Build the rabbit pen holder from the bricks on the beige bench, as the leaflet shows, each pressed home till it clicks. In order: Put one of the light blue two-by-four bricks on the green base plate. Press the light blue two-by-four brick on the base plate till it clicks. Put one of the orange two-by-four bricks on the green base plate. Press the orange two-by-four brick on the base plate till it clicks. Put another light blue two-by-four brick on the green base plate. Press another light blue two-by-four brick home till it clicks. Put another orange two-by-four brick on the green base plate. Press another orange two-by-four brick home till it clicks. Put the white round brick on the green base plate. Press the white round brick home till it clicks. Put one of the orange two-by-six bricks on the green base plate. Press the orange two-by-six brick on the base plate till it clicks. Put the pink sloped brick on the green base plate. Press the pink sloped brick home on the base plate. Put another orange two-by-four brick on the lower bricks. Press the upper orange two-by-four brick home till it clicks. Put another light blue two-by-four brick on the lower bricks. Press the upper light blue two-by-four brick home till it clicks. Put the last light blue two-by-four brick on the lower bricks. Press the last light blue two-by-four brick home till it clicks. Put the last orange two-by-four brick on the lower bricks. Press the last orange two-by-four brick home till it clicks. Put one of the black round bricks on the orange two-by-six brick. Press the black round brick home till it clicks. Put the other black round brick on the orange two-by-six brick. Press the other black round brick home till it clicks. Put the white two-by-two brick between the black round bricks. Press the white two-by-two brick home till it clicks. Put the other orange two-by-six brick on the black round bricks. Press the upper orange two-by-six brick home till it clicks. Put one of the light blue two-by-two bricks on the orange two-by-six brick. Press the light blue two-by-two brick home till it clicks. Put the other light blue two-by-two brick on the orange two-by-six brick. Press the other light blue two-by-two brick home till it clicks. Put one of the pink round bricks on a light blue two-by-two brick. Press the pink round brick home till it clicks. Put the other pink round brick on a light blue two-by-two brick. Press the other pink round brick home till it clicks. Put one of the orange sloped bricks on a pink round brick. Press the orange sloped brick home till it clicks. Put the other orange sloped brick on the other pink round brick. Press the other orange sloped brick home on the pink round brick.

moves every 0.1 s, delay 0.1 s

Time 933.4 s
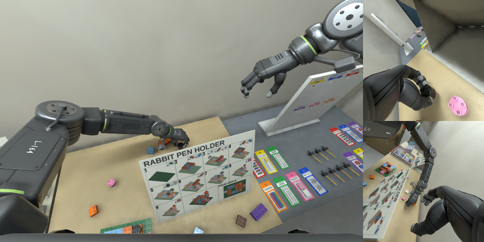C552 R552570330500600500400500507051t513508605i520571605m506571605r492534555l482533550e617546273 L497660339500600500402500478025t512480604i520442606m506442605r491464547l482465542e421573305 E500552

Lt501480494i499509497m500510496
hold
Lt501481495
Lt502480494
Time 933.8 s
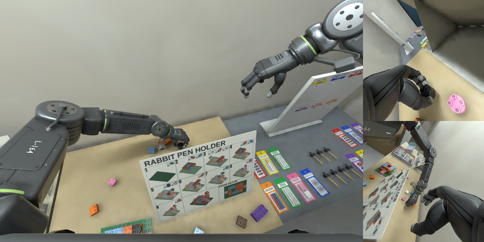C552 R552570330500600500400500507051t513508605i520571605m506571605r492534555l482533550e617546272 L496660338500600500402500478025t512480604i520443605m505442605r491464547l482465542e421573305 E500552

Lt502479493i498510497m500511496
hold
hold
L484498492500505500500
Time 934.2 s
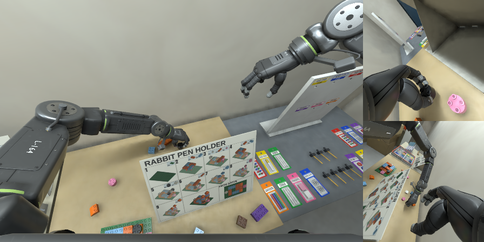C552 R552570330500600500400500507051t513508605i520571605m506571605r492534555l482533550e617546273 L497660338500600500402500478025t512480604i520443605m506442605r491464547l482465542e421573305 E500552

L467496485500510500500
L451495477500516500500t502478493
L443494470500520500500
L440493465500523500500e450500469
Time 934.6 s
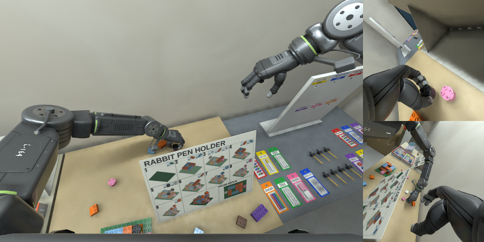C552 R552570330499600500400499507051t513508605i520571605m506571605r492534555l482533550e617546272 L488660335500600500401500487025t512480604i520443605m506442605r491464547l482465542e412574301 E500552

L440493461500525500500e455499469
L443493457499527500500e458495468
L446493453499528500500e462494468
L450492448499528500500e466492469
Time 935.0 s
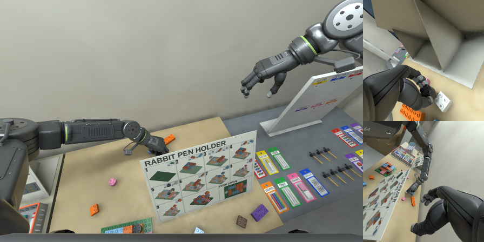C552 R552570330500600500400500507051t513508605i520571605m506571605r492534555l482533550e617546273 L469657324500600501401500514025t512480604i520443605m506442605r491464547l482465542e397574291 E500552

L455492445499528500500e470489471
L462491440499529500500
L469491436499530500500
L477492433499530500500
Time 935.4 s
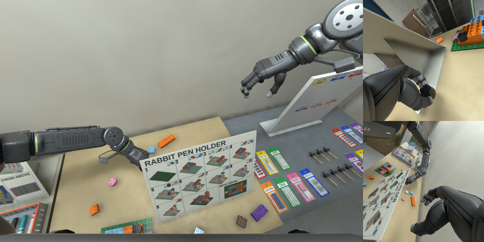C552 R552570330500600500400500507051t513508605i520571605m506571605r492534555l482533550e617546273 L454655307500600501410500544025t512480604i520443605m506442605r491464547l482465542e386570281 E500552

L484492431498529501500
L492492429498529501500e490495486
L499492428499529501500e494496492
L507492428499528500500
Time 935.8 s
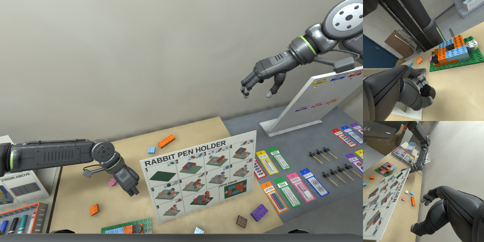C552 R552570330500600500400500507051t513508605i520571605m506571605r492534555l482533550e617546273 L448652285500600501429499571025t512480604i520443605m506442605r491464547l482465542e380568273 E500552

L513492429499527500500
L518493430499526500500
L522495432499525500500
L524500435499524500500
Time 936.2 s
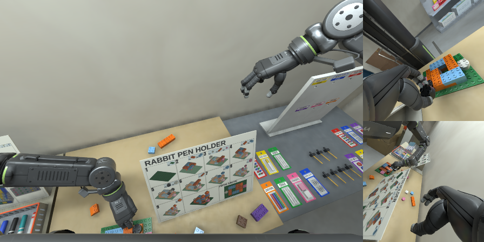C552 R552570330500600500400500507051t513508605i520571605m506571605r492534555l482533550e617546273 L451650262500600501455499589025t512480604i520443605m506442605r491464547l482465542e380569273 E500552

L525505441499521500500
L520512457500515500500e532533522
L513516473500509499500
L505515487
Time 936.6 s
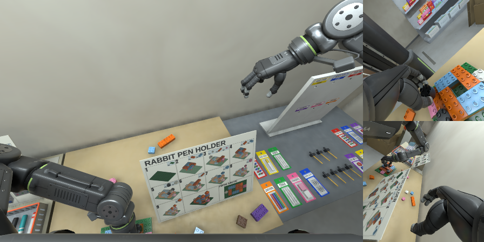C552 R552570330500600500400500507051t513508605i520571605m506571605r492534555l482533550e617546273 L459652243499600500478500597025t512480604i520443605m506442605r491464547l482465542e390580281 E500552

L501511494
L500506498500501500500
hold
hold
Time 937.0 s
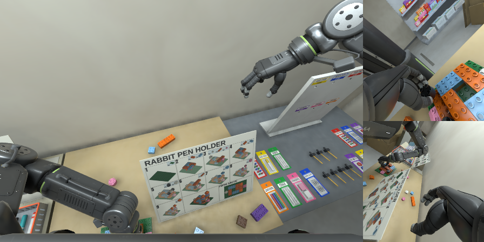C552 R552570330500600500400500507051t513508605i520571605m506571605r492534555l482533550e617546273 L460656240500600500481500598025t512480604i520443605m506442605r491464547l482465542e393584282 E500552

hold
hold
hold
L500504499499499499500
L501508500
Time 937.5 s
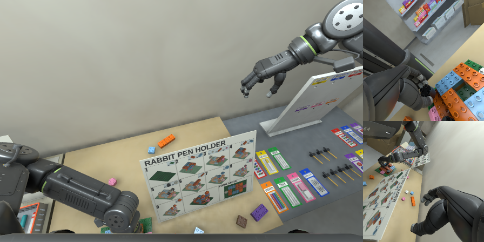C552 R552570330500600500400500507051t513508605i520571605m506571605r492534555l482533550e617546273 L460656240500600500482500598025t512480604i520443605m506442605r491464547l482465542e393584282 E500552

L501512500
L500514500
L498511499
L497508498t503479494i499509498m499511496
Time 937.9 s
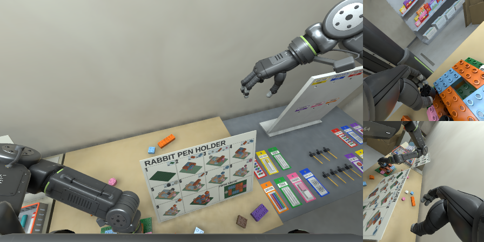C552 R552570330500600500400500507051t513508605i520571605m506571605r492534555l482533550e617546273 L460659240501600499481501598025t512480604i520443605m506442605r491464547l482465542e394586282 E500552

L497504498
L498503499
L499504499
L499505499t502481494i498509498m500510496
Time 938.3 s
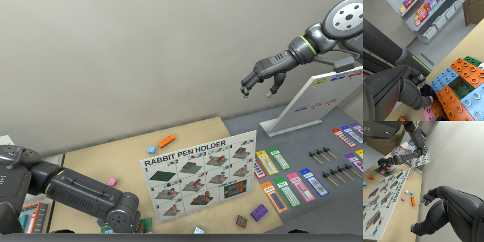C552 R552570330500600500400500507051t513508605i520571605m506571605r492534555l482533550e617546273 L460661240501600499481501598024t513479604i520443605m505442605r491464547l482465542e394586282 E500552

L499504499
Lt501482495i498508498
Lm500510497
L500501499t501481495i499509498
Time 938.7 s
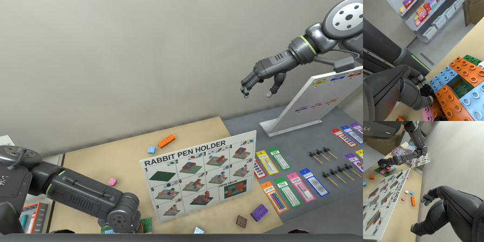C552 R552570330500600500400500507051t513508605i520571605m506571605r492534555l482533550e617546273 L460663240501600499481501598025t513480604i520442605m505442605r491464547l482465542e394587281 E500552

hold
hold
L500501497500502500500
L500501496500504500500t501483495i499508498m500509497e503505499
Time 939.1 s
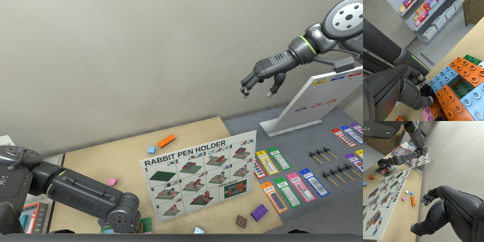C552 R552570330500600500400500507051t513508605i520571605m506571605r492534555l482533550e617546273 L460663240501600499481501598025t513480604i520443606m505442605r491464547l482465542e394587281 E500552

L501501497i499507498e502506497
L501500499t501484495m500508497e500506495
L500500501500501500500t501483495e499503496
L498500502t501479494i498509498m500511496
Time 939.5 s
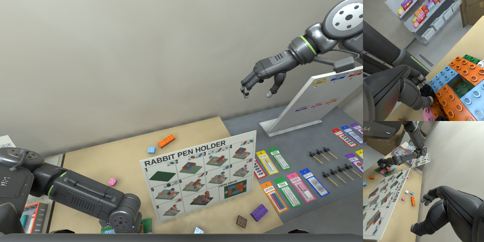C552 R552570330500600500400500507051t513508605i520571605m506571605r492534555l482533550e617546273 L460663239500600499484501599025t513480604i520442605m505442605r491464547l482465542e395588281 E500552

L497500500t501475492i498512497m500513495
Lt501474491m500514495
L499500497t501475491
L500500496t501477492i499511497m500513495
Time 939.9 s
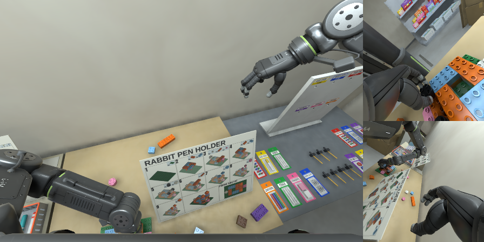C552 R552570330500600500400500507051t513508605i520571605m506571605r492534555l482533550e617546273 L459663240500600499484501599024t513479604i520442606m505442605r491464547l482465542e394588280 E500552

L501500497t501479493i499510497m500511496
L501500499t501481494i498509497m499510496
L500500501t500482495i498508498m499509497
Lt500483496i499507499
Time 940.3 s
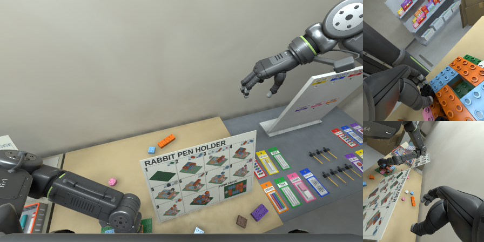C552 R552570330500600500400500507051t513508605i520571605m506571605r492534555l482533550e617546273 L460663239500600499484501599025t513479604i520443605m506442605r491464547l482465542e394589280 E500552

Lt500483495i499508498
hold
Lt500484496
hold
Lt500491498i499504499m500505498
Lt500499500i500499500m500500501
L499499499t500501500m500499500
Lt500501500i500499500m500498500
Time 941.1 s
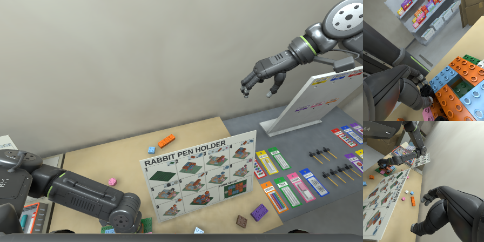C552 R552570330500600500400500507051t513508605i520571605m506571605r492534555l482533550e617546273 L460663240500600499484501599028t513481605i520441606m505440606r491464547l482465542e394588280 E500552

L499498499t500502500i500498500
L500497499t500502500i500497500m500497500
L500492499t500505500i500495500m500495500r500501503l500501503
L500486499t500504500m500497500
L499484504502500500500t500504500i500496500m500497500r500501506l501502505
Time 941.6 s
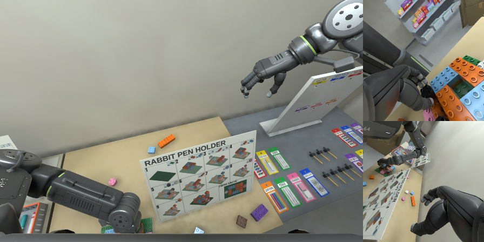C552 R552570330500600500400500507051t513508605i520571605m506571605r492534555l482533550e617546273 L460662240500600499485501599034t512484605i520438606m505437606r492464547l482465543e394588280 E500552

L497486513505499501500t500507500i500493500m500493500r500500504l500501502
L496491519507499501500r500500502l501502503
L496496520508499501500r500500502
L497501515
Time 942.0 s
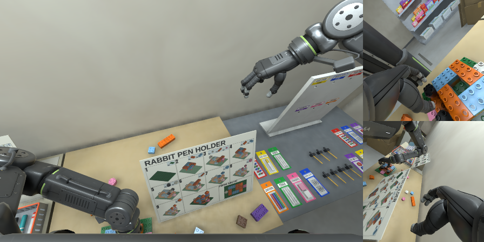C552 R552570330500600500400500507051t513508605i520571605m506571605r492534555l482533550e617546273 L459657243500600503484497599048t512491605i520430606m505430606r492465553l482467547e392585280 E500552

L498505508504500501500l500500501
L499507503r500500501
L499508500
L500509499l500499501
